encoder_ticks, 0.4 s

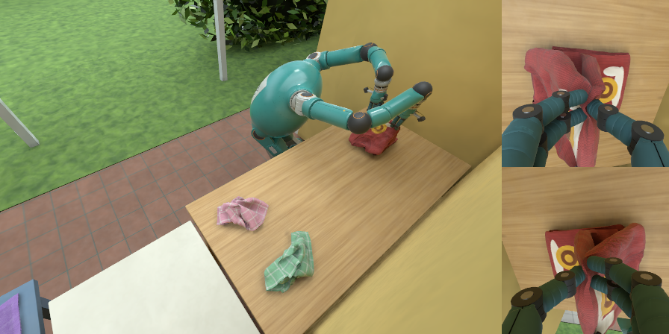R joints 127 73 -69 85 -69 96 -6, 571 -207 999, 6 23 -97, -62 -75 -22, 1, tips 0 -7 146, 12 10 146, -12 12 146. L joints 149 21 -79 74 -75 99 137, 463 -130 996, 21 10 -97, 59 78 20, 0, tips 0 10 145, 12 -6 145, -12 -5 147. Torso joints 336. Base. Camera 97 -1324 1763, -16 63 -76, 96 28 2
3488,2879,1266,3018,1264,3137,1981,1,0,-7,146,12,10,146,-12,12,146,3740,2285,1146,2891,1192,3170,3612,0,0,10,145,12,-6,145,-12,-5,147,336,0,0,2048

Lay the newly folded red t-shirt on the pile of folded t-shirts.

3484,2822,1250,2975,1241,3138,1979,0,0,10,137,12,-3,141,-12,-1,141,3704,2329,1143,2929,1184,3144,3601,0,0,-7,136,12,4,140,-12,9,139,336,0,0,2048
